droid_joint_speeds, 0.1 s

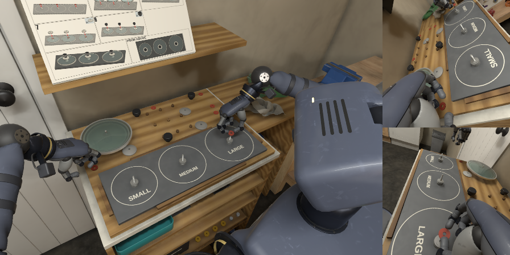R joints 82 62 -73 109 118 -71 -19, 435 -175 75, -28 12 -95, 37 93 0, 7, tips 18 31 107, 18 62 108, 7 45 63, -10 43 56, -22 42 51. L joints 81 66 -67 92 115 -81 -49, 513 311 94, 0 -1 -100, -26 96 0, 15, tips 18 -26 107, 17 -68 108, 7 -43 74, -10 -41 66, -21 -39 59. Torso joints 522. Base. Camera 11 306 671, 59 -43 -68, -54 -84 5

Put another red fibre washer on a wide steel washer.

[-0.16, -0.14, 0.02, -0.44, 0.49, -0.25, -0.11, 1.00, 0.000, 0.000, 0.000, 0.000, 0.000, 0.000, 0.000, 0.000, 0.000, 0.000, 0.000, 0.000, 0.000, 0.000, 0.000, 0.01, -0.93, -0.01, -1.19, 0.03, -0.98, -1.62, 0.85, 0.000, 0.000, 0.000, 0.000, 0.000, 0.000, 0.000, 0.000, 0.000, 0.000, 0.000, 0.000, 0.000, 0.000, 0.000, -0.003, 0.000, 0.000, 0.00]
